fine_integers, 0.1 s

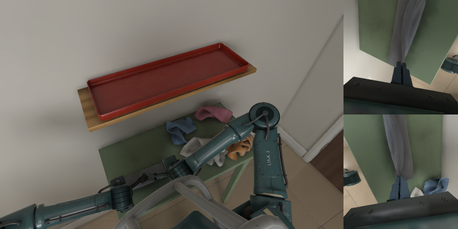R 393 -100 68, 47 0 -88, 88 1 47, 2. L 403 91 63, 46 0 -89, -89 0 -46, 2. Base. Camera 53 44 836, 60 -29 -75, -44 -90 -1
39346,-10032,6824,19426,19599,4831,196,40338,9145,6273,-19551,19519,-4713,186,0,0,0

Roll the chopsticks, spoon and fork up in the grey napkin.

38209,-10062,5145,19430,19605,4819,292,39035,9213,4536,-19510,19487,-4735,289,-19,-1,0
